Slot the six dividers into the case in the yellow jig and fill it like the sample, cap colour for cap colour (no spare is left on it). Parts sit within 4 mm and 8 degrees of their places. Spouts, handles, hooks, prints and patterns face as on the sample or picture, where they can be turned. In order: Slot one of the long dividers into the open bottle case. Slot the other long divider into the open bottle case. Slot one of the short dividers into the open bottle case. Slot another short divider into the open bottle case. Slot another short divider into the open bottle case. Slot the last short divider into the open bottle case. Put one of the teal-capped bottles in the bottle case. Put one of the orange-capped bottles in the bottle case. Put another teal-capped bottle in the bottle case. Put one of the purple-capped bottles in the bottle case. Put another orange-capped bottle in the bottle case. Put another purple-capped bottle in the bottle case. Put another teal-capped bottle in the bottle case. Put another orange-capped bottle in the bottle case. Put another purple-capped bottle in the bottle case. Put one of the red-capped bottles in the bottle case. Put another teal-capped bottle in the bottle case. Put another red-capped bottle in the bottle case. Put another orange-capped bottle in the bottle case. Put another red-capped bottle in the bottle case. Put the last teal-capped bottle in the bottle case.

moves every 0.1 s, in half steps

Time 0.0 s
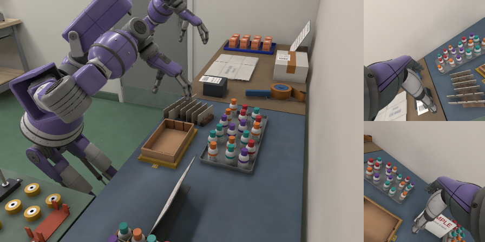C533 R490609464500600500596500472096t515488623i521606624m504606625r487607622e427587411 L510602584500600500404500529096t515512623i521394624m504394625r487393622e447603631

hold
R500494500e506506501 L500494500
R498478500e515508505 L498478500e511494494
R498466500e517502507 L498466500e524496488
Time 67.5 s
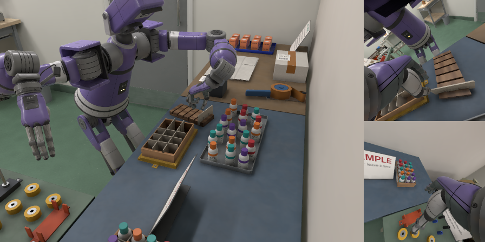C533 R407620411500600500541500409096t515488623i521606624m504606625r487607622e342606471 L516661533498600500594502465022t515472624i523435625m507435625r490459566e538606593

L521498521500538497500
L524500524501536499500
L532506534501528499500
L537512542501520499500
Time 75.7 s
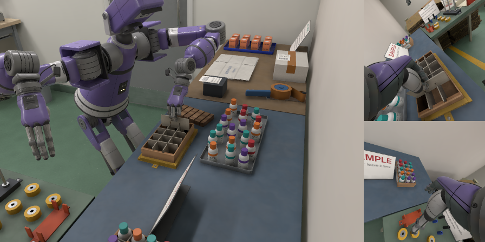C533 R406619411500600500541500409096t515488623i521606624m504606625r487607622e342606471 L489663512500600498533502594000t514460624i523448625m506447625r490457556e538598596

L501522501500498503500
L500526500t502483493
L500526500
L500526500
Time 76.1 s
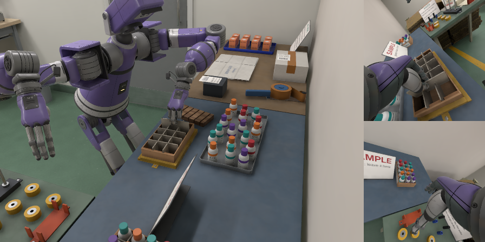C533 R407619411500600500541500409096t515488623i521606624m504606625r487607622e342606471 L489668512499600498532503595000t515460624i524448626m507447625r490457556e538601596

L500526500
L500524500
L500520500
L500514500
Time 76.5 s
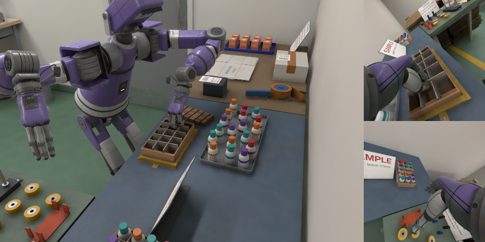C533 R407619411500600500541500409096t515488623i521606624m504606625r487607622e342606471 L489673512498600498532503595000t515460624i524448626m507447625r490457556e538605596

L500510500e500498497
Le500494497
hold
hold
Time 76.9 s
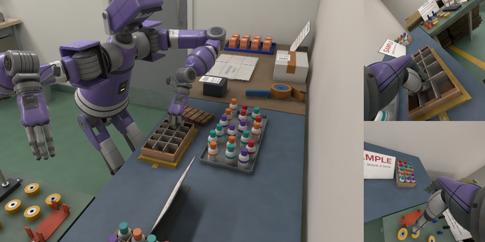C533 R407620411500600500541500409096t515488623i521606624m504606625r487607622e342605472 L489673512499600497532503595000t515460624i524448626m507447625r490457556e538604595

hold
Lt501492497i499504498m499504498
L500506500t500501500i500499500m500500501
Lm500499500
L501506501t500501500i500498500m500498500
Lt500502500i500498500m500498499
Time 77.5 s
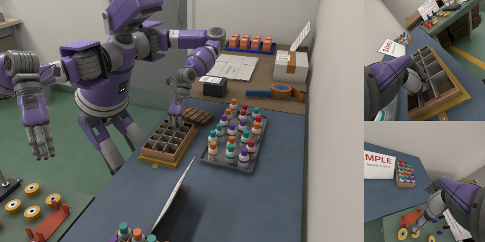C533 R407620411500600500541500409096t515488623i521606624m504606625r487607622e342605472 L489674512499600498532503595001t514462624i524446626m507446625r490457556e538605595

L500498500t500503500i500496500m500496500
L500488500t500509500i500490500m500491500r500502504
L501474499t501514500i500485500m500486500r500503506
L517456488t501514500i500485500m500485500r500503507
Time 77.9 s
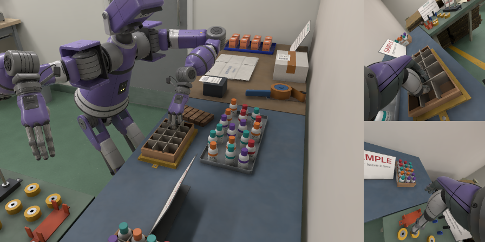C533 R407619411500600500541500409096t515488623i521606624m504606625r487607622e342605472 L489672512498600498532503595018t515470624i524437626m507437625r490459559e538603595

L537444477r500501506
L558448464501502499500t500504500
L574458455
L580470450501502499500r500500501
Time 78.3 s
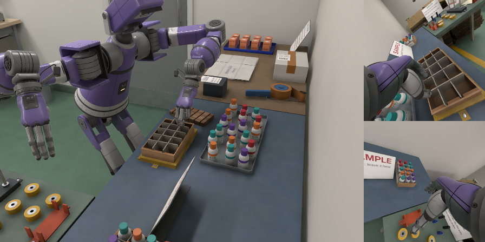C533 R406619411500600500541500409096t515488623i521606624m504606625r487607622e342605472 L501661505499600498533502594037t515479624i524427626m507427625r490460565e538595595

L584474448501502499500r500500501
L583476450
L583478450501502499500e498510465
L577488452e497512460
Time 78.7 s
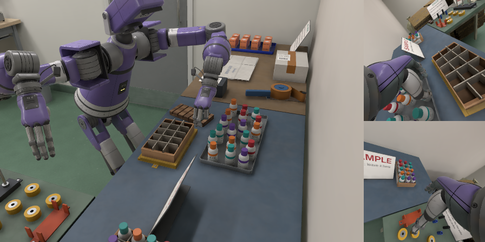C533 R407620411500600500541500409096t515488623i521606624m504606625r487607622e342605472 L518656494499600500534501594037t515479624i524427626m507427625r490460566e538597589

L570498457501502499500e495514459
L545512474e497514475
L518522490
hold
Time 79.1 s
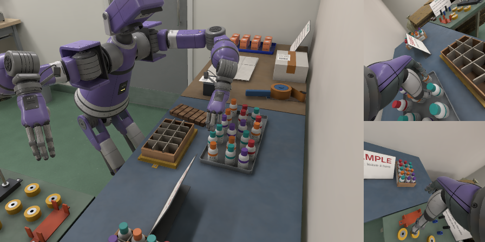C533 R407620411500600500541500409096t515488623i521606624m504606625r487607622e342606471 L528658488499600500535500594037t515479624i524427626m507427625r490460566e537600583

L500504500
hold
hold
L500512500t500495500i500506500m500505500
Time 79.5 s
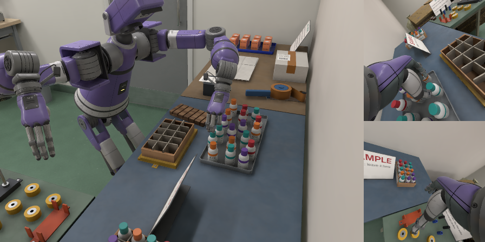C533 R407619411500600500541500409096t515488623i521606624m504606625r487607622e342606471 L528659488500600500535500594037t515479624i524427626m507427625r490460566e537600583

L500524500
L500532500i500506500
L500528500t500496500i500506500m500505500
L500522500t500496500i500506500m500505500
